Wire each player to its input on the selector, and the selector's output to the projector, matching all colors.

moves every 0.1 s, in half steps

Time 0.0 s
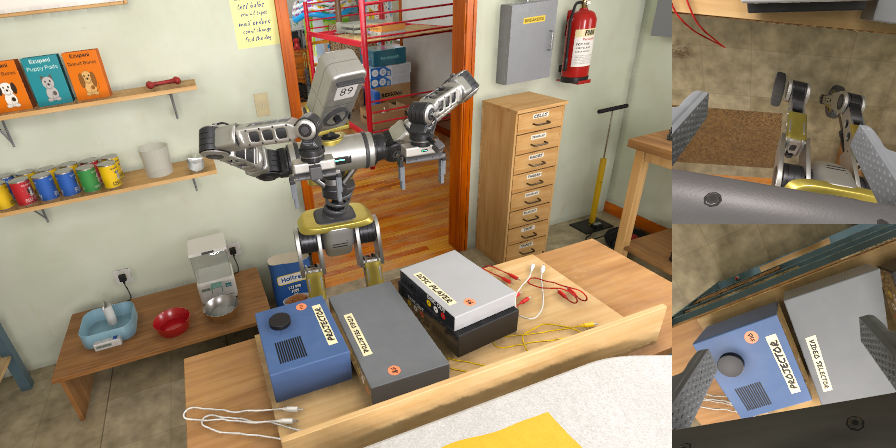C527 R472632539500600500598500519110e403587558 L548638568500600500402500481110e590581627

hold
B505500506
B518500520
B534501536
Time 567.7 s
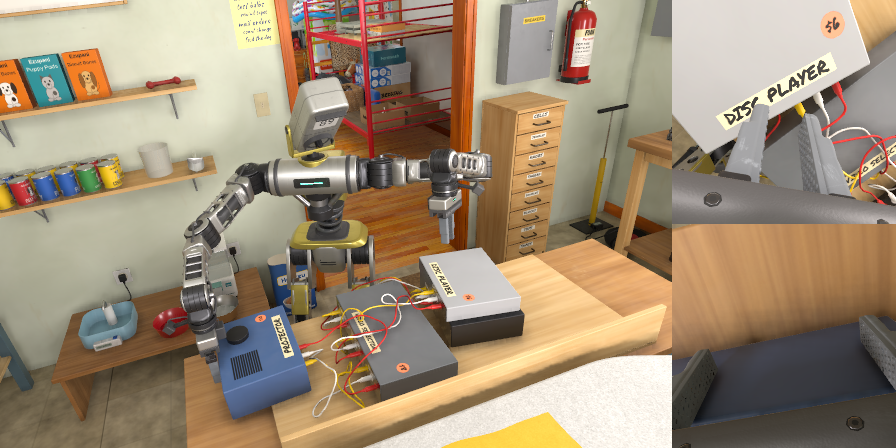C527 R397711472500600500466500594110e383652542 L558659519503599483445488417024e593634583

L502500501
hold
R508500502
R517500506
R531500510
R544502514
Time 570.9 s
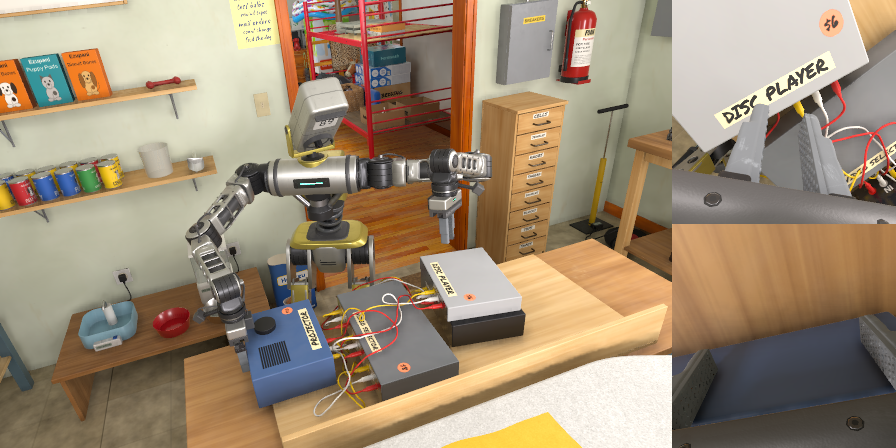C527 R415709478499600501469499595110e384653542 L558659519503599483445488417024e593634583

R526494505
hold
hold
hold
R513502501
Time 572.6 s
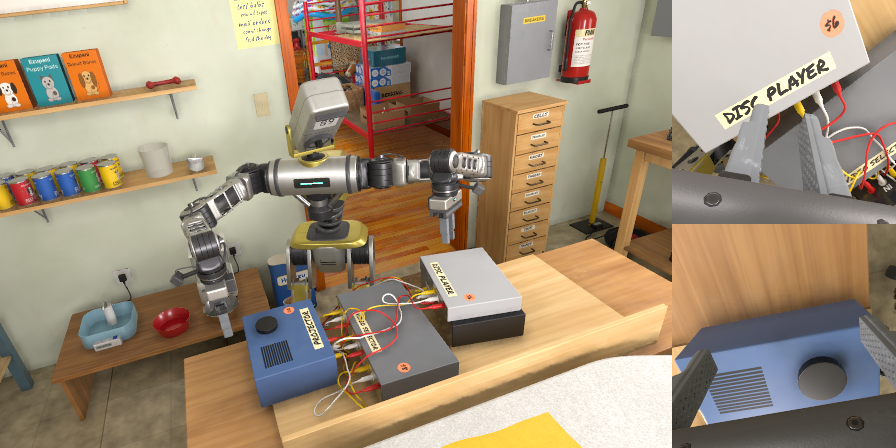C527 R410677474500600500466500594110e385635540 L558659519503599483445488417024e593634583

R505390494
R504412495
R502440496
R502470496
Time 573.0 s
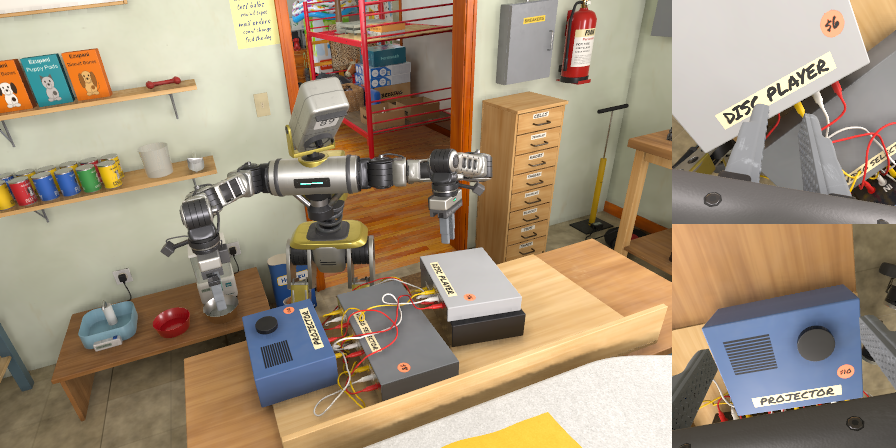C527 R411655473500600500466500594110e392623539 L558659519503599483445487417024e593634583

R501490498
hold
hold
L506496501501486498540
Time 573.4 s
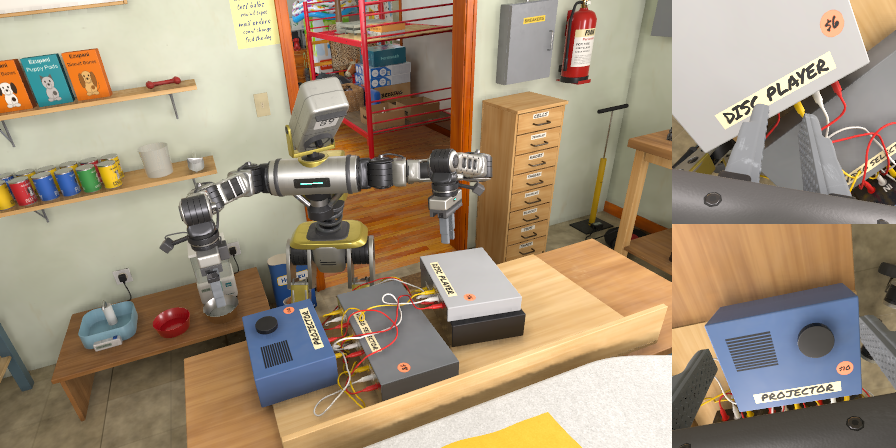C527 R411654473500600500466500594110e393622539 L558659519503599483445488417024e593634583

L514494502501470498540
L525494503502450501540
L531498504505432504540
L535500505504424506540
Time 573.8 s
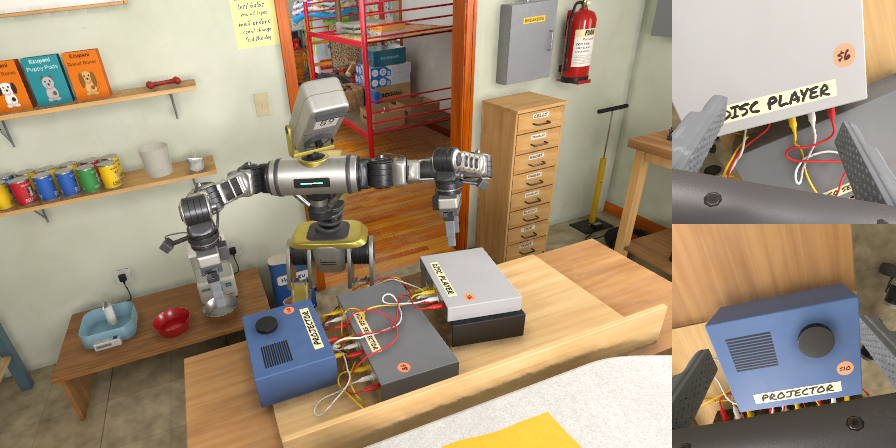C527 R411654473500600500466500594110e393622539 L563658520507599487477489403099e593634583

L535500505504424506500
L535500505504422506500
L532500506501422507500
L531500505501422507500
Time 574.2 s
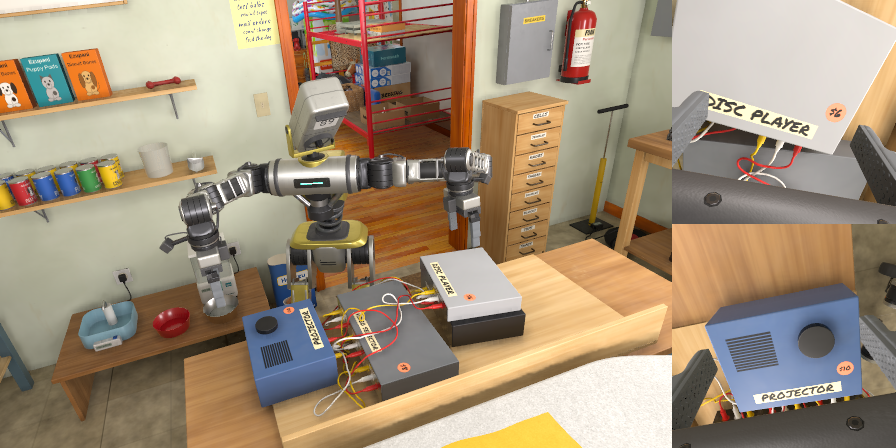C527 R411654473500600500466500594110e393622539 L570658521508599494533491406109e593634584

L533500504499422506500
L534500503498422508500
L534500503497422507500
L531500504497422505500
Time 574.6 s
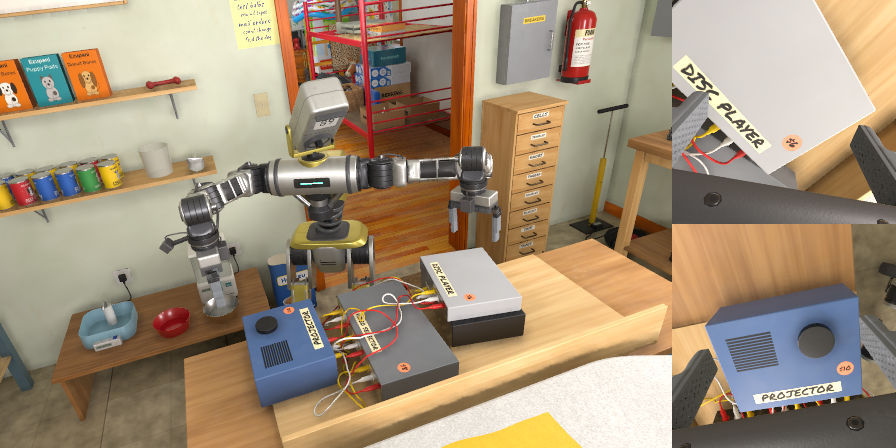C527 R411654473500600500466500594110e393622539 L577658522505600497579494440109e594635586

L531500504496424505500
L532500502494424504500
L532500502494422504500
L535500501494422504500
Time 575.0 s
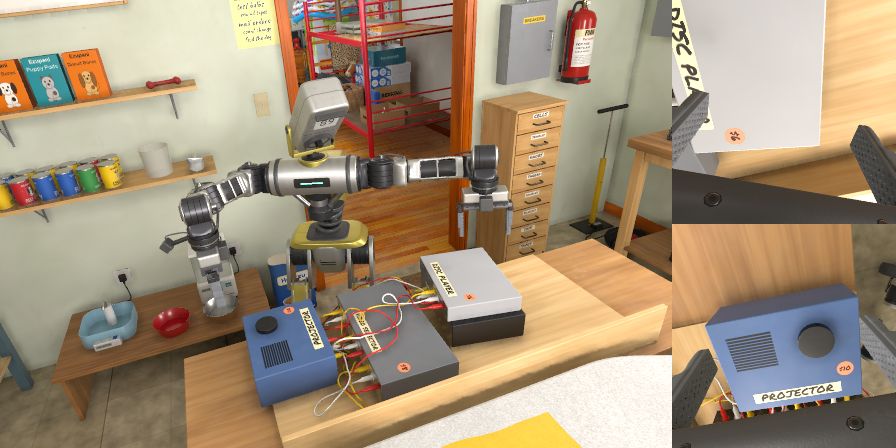C527 R411654473500600500466500594110e393622539 L583658522504600496599496485109e594635589

L535500501492422503500e503506512
L534500503493422501500e504508511
L534502503493424501500e502506510
L534510503497424503500e502502510
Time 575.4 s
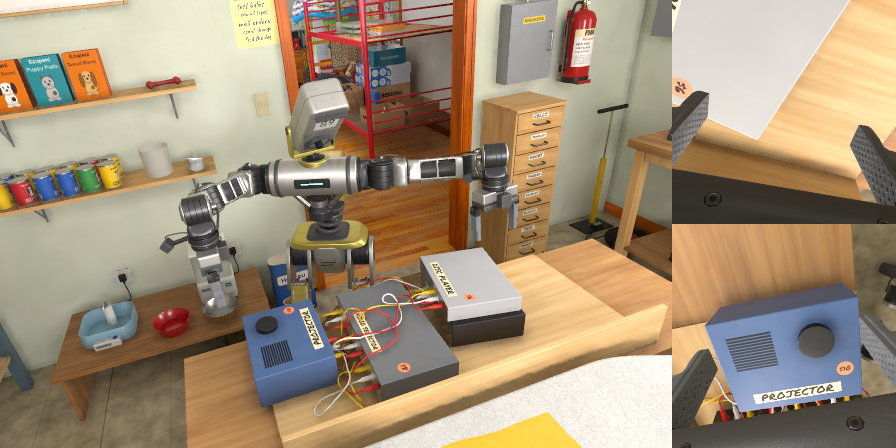C527 R412654473500600500466500594110e394623539 L591658523505600493588499548109e595636591

L533526504500424504500e503502508
L529554504508426510500e502502505
L526580505515428520500e503504503
L522598506515432529500e503504503
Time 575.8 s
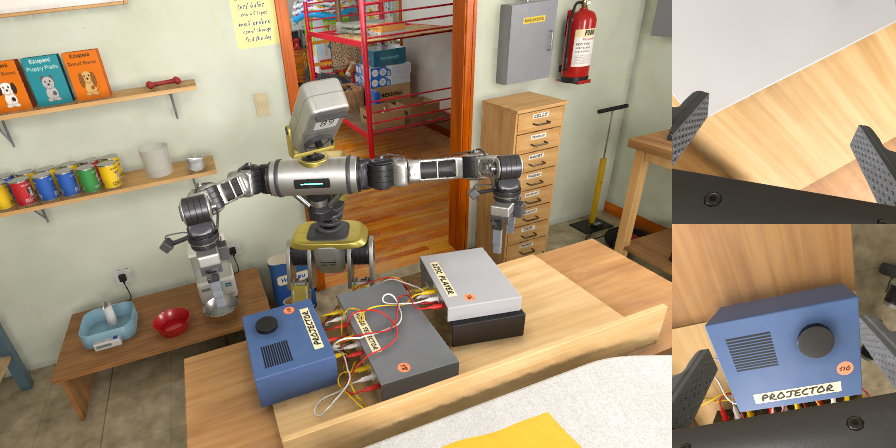C527 R411654473500600500466500594110e393623539 L598669524499600500550500587109e595637592

L520608505515434535500e501504503
L518610504511434538500e499502502
L518608499505436537500e500502500
L514600498500450529500e499504497
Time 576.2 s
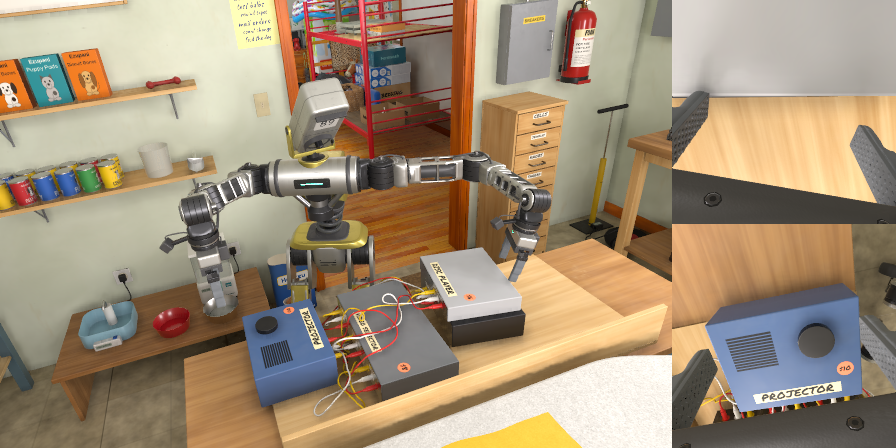C527 R411654473500600500466500594110e394622539 L601690524470595499504502600107e595637593

L517608501503464517500
L522632501515478505500
L490456478493512501500
hold
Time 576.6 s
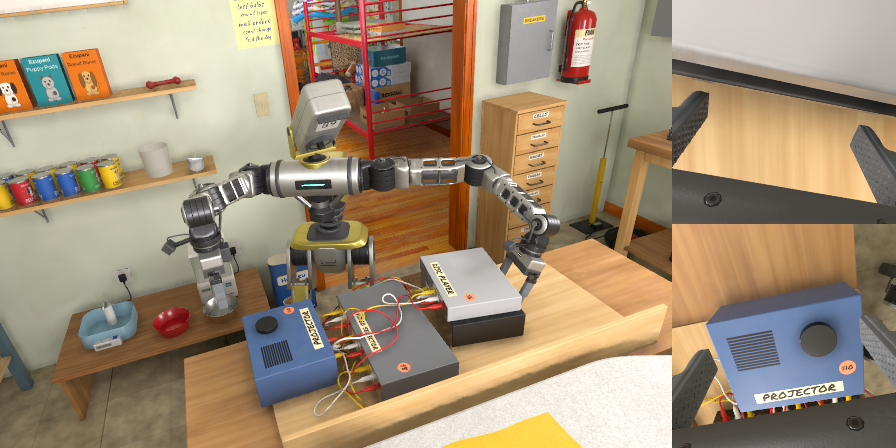C527 R413654472500600501466499594110e394623539 L602701522461592493492504600109e595638592

hold
hold
hold
L515498507507494499500
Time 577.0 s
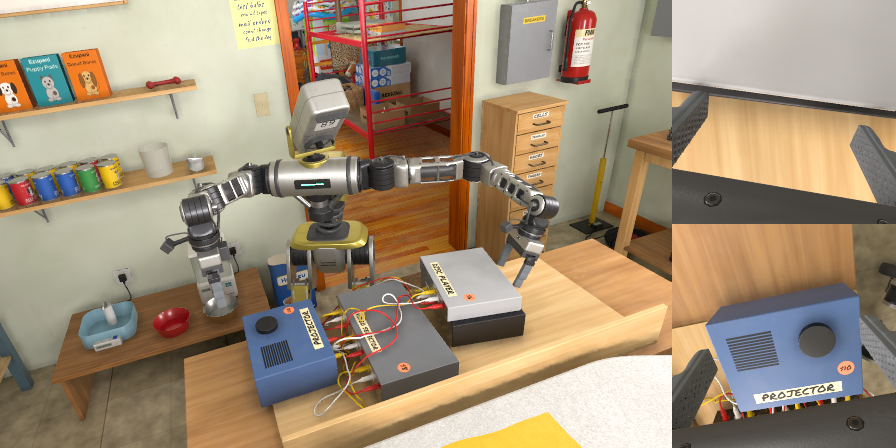C527 R412654473500600500466500594110e394623539 L601694523462592491495507600109e595637594

L526504510512488499500
R501500498 L527526508511490501500
L517544506508492502500
L505560503504496500500
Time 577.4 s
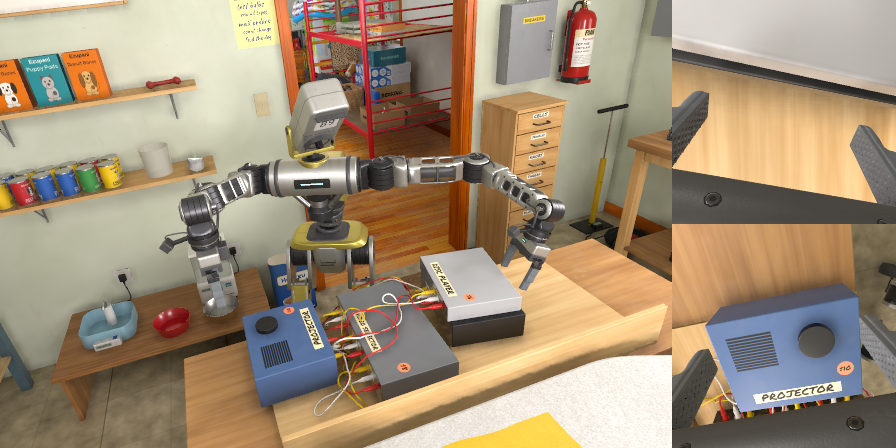C527 R411654473500600500466500594110e394622539 L606698524462593496488500599109e594637591

L496568500
L489562499
L486548498
L479526497
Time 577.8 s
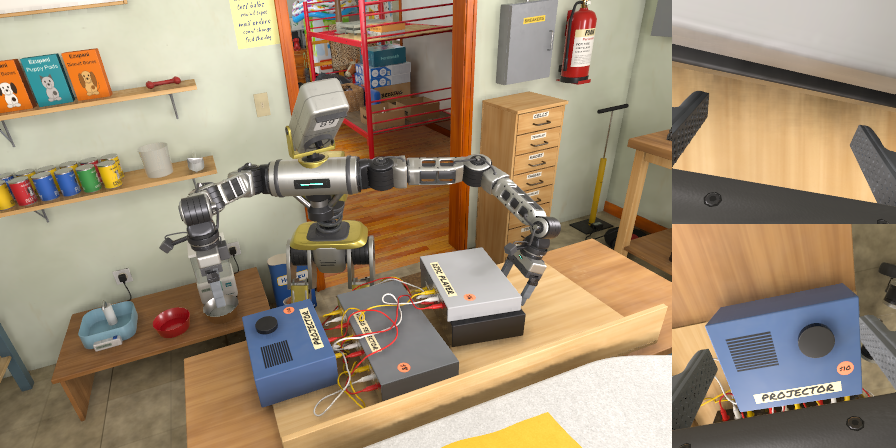C527 R411654473500600500466500594110e394622539 L604711524463593496488499599109e594638588

L473508496
L472500498
L472500498
L465500495
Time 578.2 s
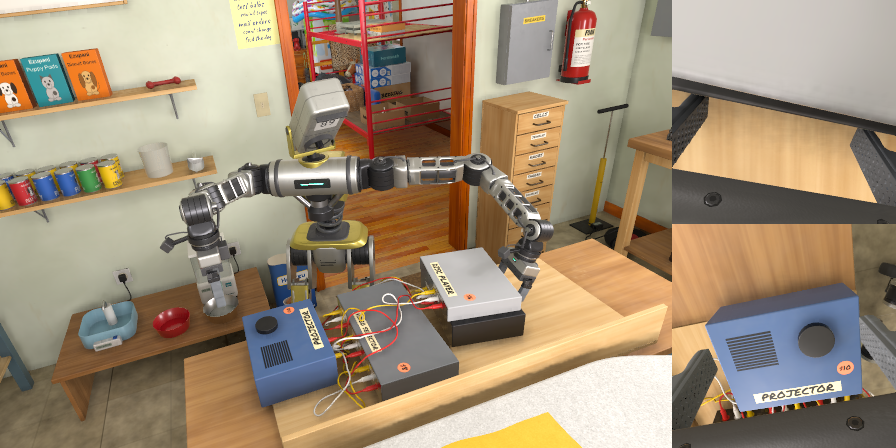C527 R412654473500600500466500594110e394622539 L601712524464593496487499599109e595638590

L456498491
L455496488
R493502501
L461496489
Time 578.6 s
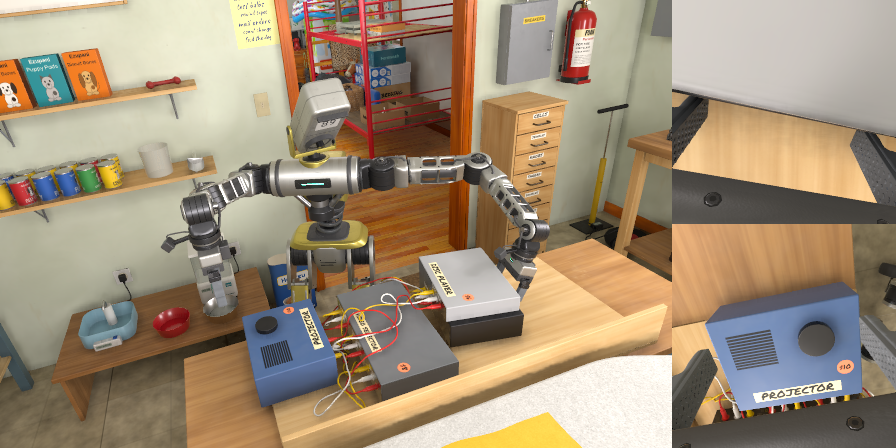C527 R412653473500600500466500594110e394623539 L600713524467594496486499599109e595638591

hold
hold
R499502497 L471498491
hold
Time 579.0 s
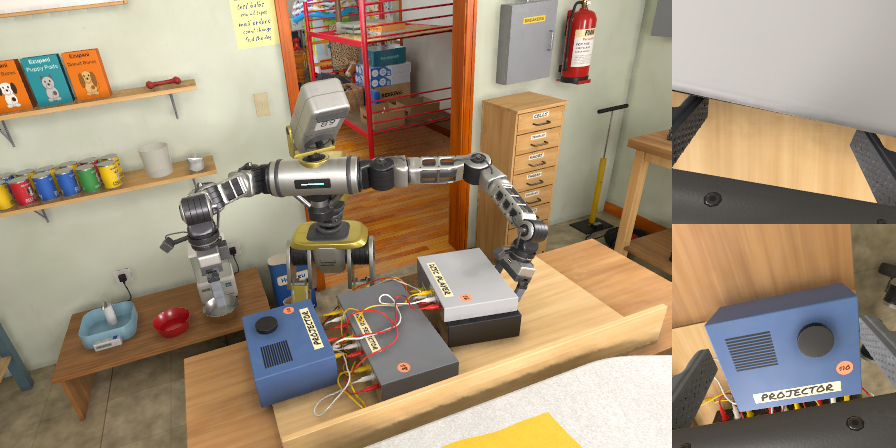C527 R412654473500600500466500594110e394623539 L598712524466594496487499599109e594638591

R498500499
L473496492
L468494492
L464494492
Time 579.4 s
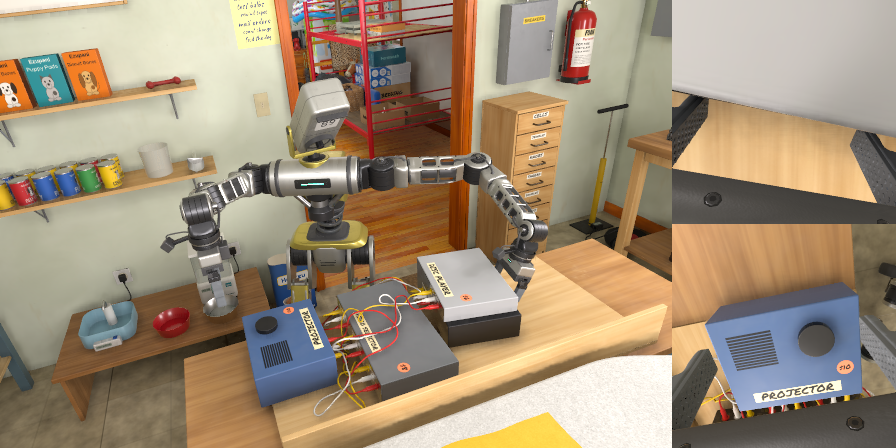C527 R412653473500600500466500594110e394622539 L598712524466594496487499599109e595638591

hold
hold
L469496490
hold
hold
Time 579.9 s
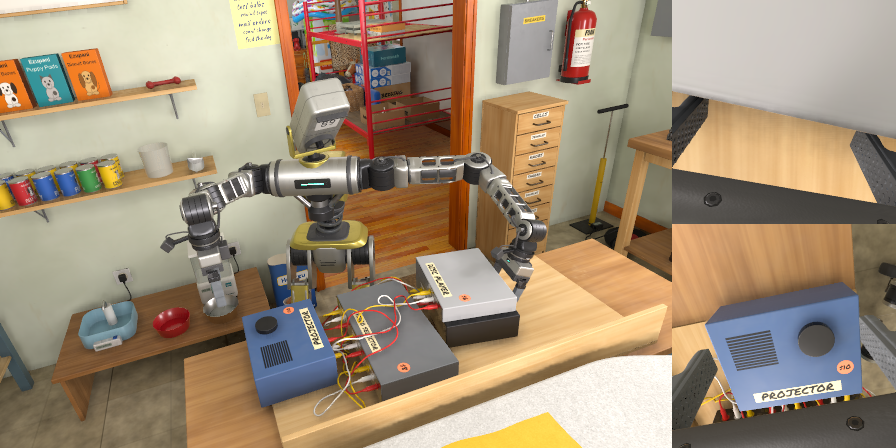C527 R412653473500600500466500594110e394622539 L597712524466594496487499599109e595637591

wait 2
Le499496493
hold
Re500500500 Le498490490
hold
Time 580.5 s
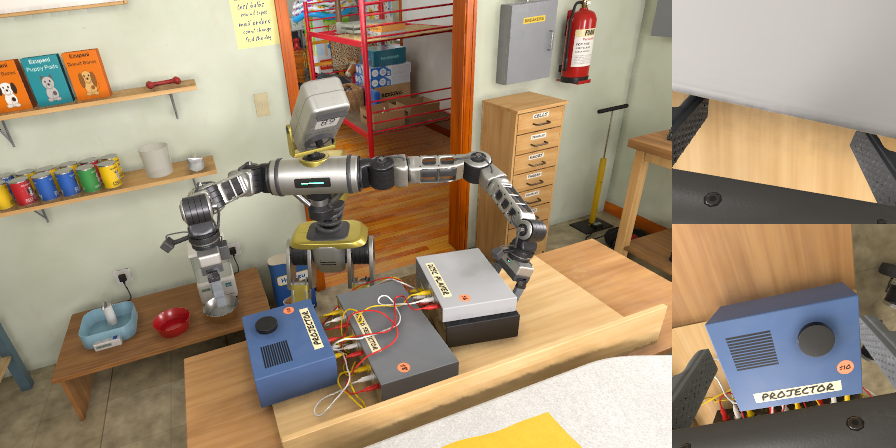C527 R412654473500600500466500594110e393622539 L597712524466594496487500599109e595636591

hold
Re499500502 L472498494e500494491
Le497494492
hold
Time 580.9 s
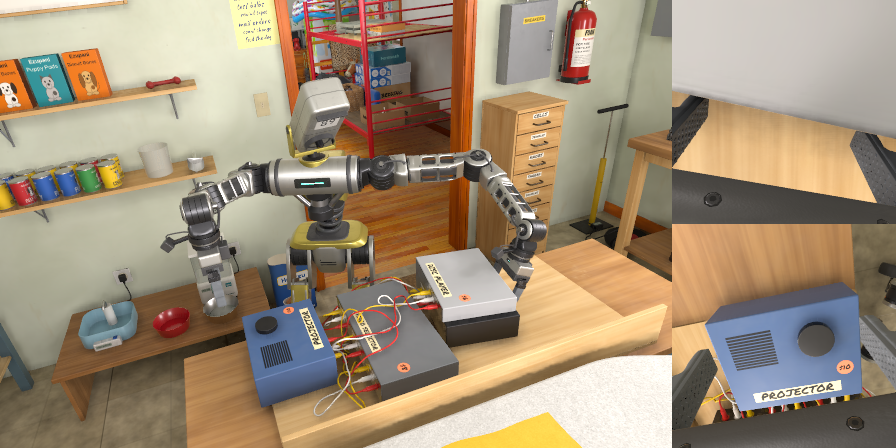C527 R412654473500600500466500594110e393622539 L597712524466594496487499599109e594634590

Re499500502 Le498494490
hold
hold
Le499496488
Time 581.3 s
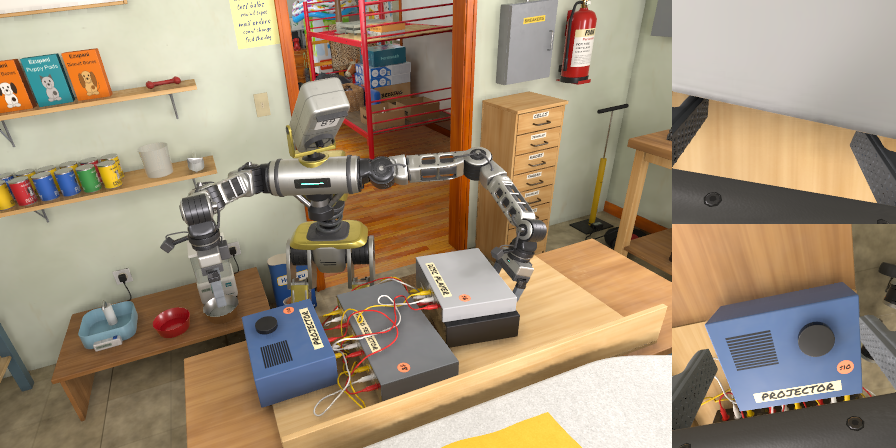C527 R412654473500600500466500594110e393622539 L597712524466594496487499599109e594633589

Le496492489
Le497488488
Le497488488
hold
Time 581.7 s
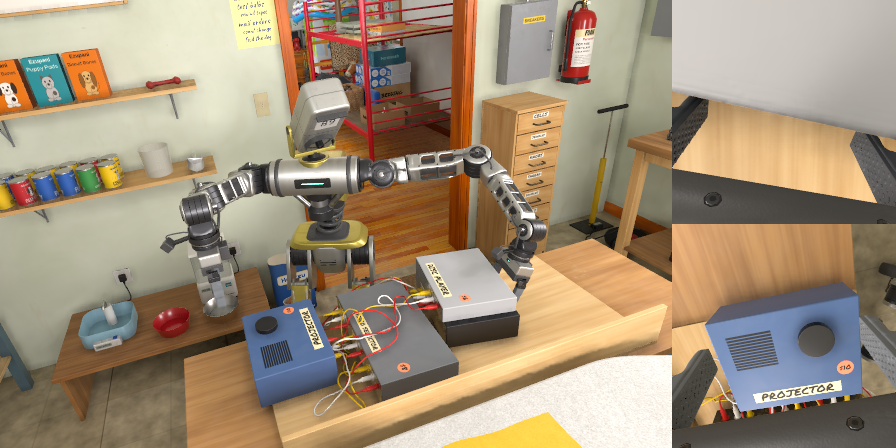C527 R412654473500600500466500594110e394623539 L597712524466594496487499599109e594630588

Le498490486
Le496484485
Le495482487
L476500495e497492488
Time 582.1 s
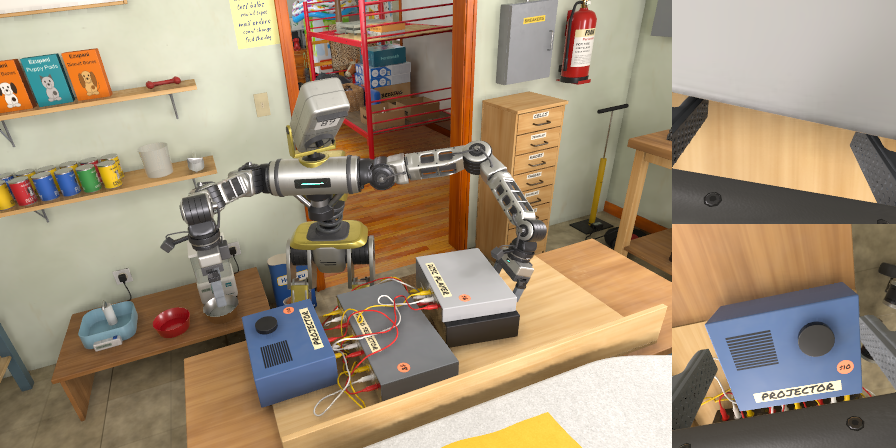C527 R412653473500600500466500594110e394622539 L597712523466594496487499599109e593626585

L487500499e500504491
L502496501
L521486503499502506500
L536472503
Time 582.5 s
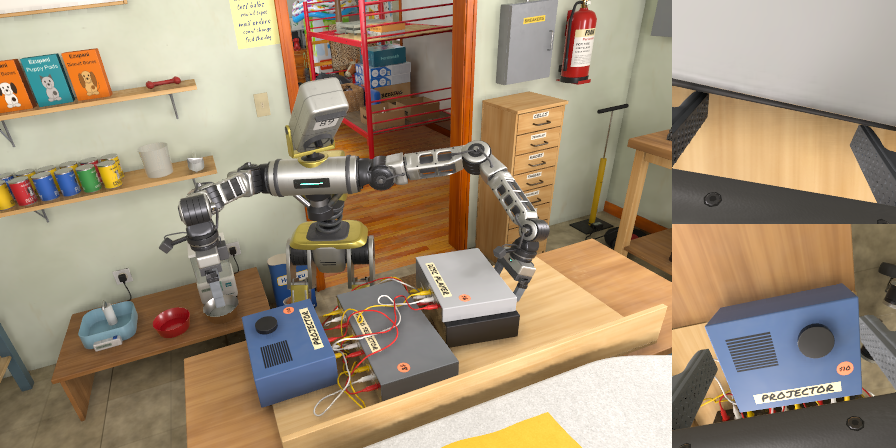C527 R411654473500600500466500594110e393622539 L598711523463593496487499599109e593626584

R503500499 L537448506
L528422506
L518398504
L513386501
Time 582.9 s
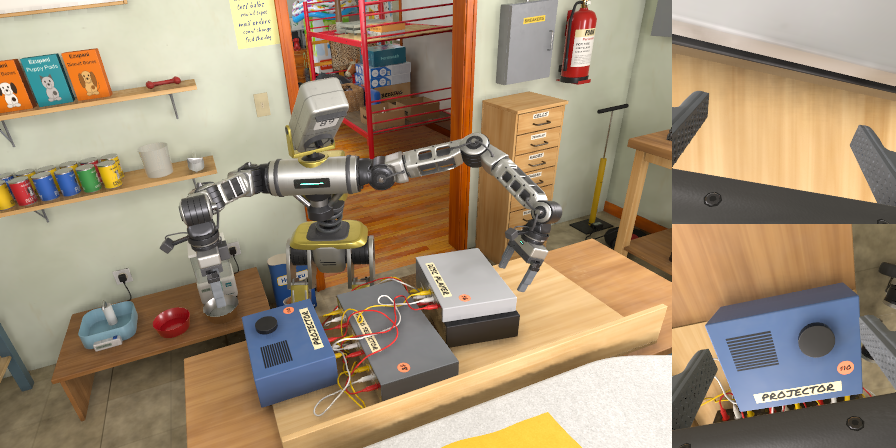C527 R412654473500600500466500594110e394622539 L605695524463593496487499599109e591619585

L511382501
R497500501 L509382500
L511382501
L511392501
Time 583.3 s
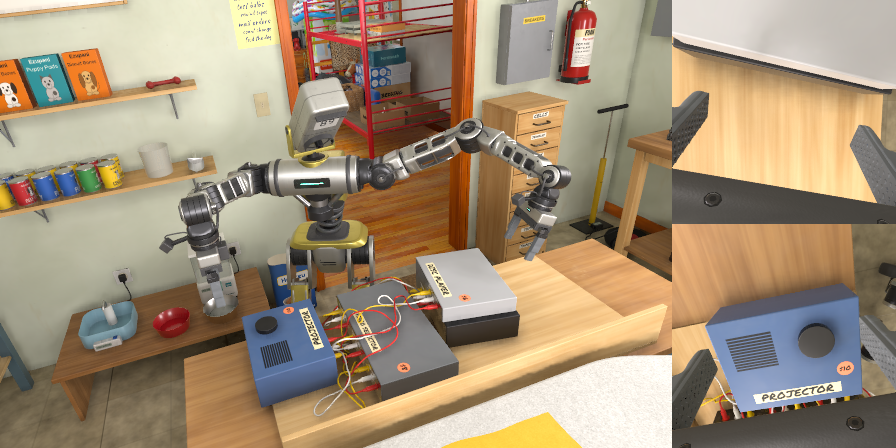C527 R411654473500600500466500594110e393622539 L607670525463593496487499599109e588608586

L508416502e484468488
L504444500
L502472501
hold
